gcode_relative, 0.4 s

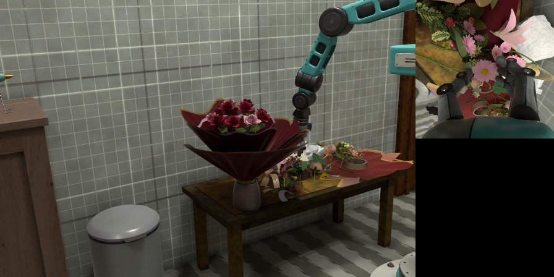R 529 211 119, 25 -2 -97, 96 -13 25, 41, tips 0 -29 122, 19 25 123, 0 28 123, -19 25 123. Camera -714 1235 604, 86 -43 -25, -46 -89 -6

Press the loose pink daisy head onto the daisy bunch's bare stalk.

G91 G1 X7.6 Y-8.2 Z18.4 A8.6 B4.7 C-5.0 S38.0
M100 (ring) 0.0 1.3 0.0
